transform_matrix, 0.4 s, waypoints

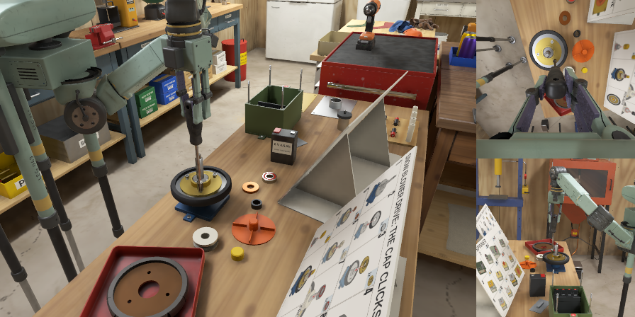R 616 -168 281, 2 0 -100, 92 -39 2, 31. Base. Camera 856 -794 570, -20 83 -53, 98 22 -2
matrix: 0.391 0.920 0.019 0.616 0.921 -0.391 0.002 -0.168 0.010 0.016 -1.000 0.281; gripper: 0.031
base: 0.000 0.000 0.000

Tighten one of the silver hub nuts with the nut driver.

matrix: 0.982 0.188 0.009 0.618 0.189 -0.982 -0.012 -0.170 0.007 0.013 -1.000 0.277; gripper: 0.022
